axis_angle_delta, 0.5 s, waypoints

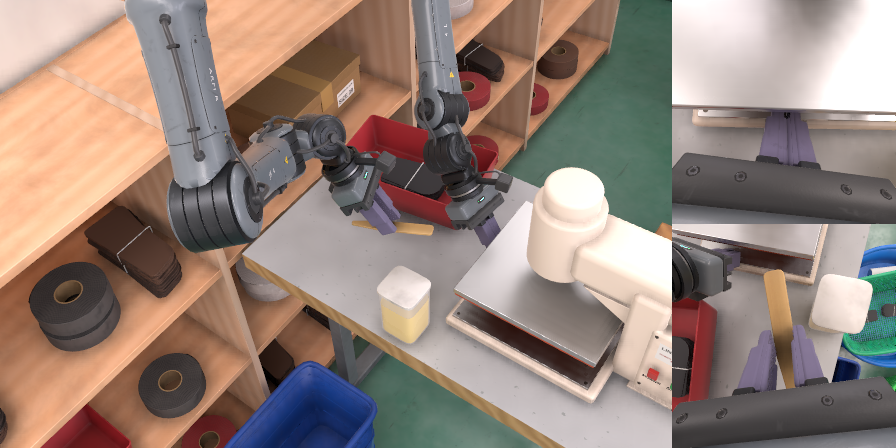R 256 -123 188, 50 5 -86, 9 -100 0, 21. L 429 -17 51, 53 -25 -81, -43 -90 0, 4. Base. Camera 567 -935 1151, -30 60 -74, 93 35 -10

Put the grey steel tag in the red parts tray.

right position: 0.0 0.1 0.0; gripper: 0.0
left position: -7.6 6.4 10.2; rotation: 0.25 0.61 0.75 8.2; gripper: 0.0
base: 0.0 0.0 0.0
